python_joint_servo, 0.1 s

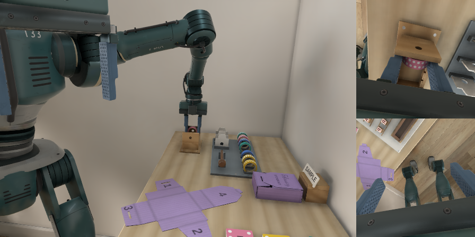R joints 114 12 -90 82 -67 98 -109, 443 -1 1131, 0 0 -100, 0 -100 0, 110. L joints 111 41 109 103 -100 -55 -11, 90 624 862, 0 -1 -100, 80 60 0, 40. Torso joints 391. Base. Camera 748 -107 1186, -69 67 -27, 70 72 2
right.servo_j([1.990, 0.216, -1.579, 1.433, -1.174, 1.704, -1.899])
right.gripper.move(0.110)
left.servo_j([1.936, 0.709, 1.905, 1.802, -1.754, -0.964, -0.195])
left.gripper.move(0.040)
torso.move(0.391)
base.move(0.000, 0.000, 0.000)

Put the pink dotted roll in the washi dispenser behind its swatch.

left.gripper.move(0.051)
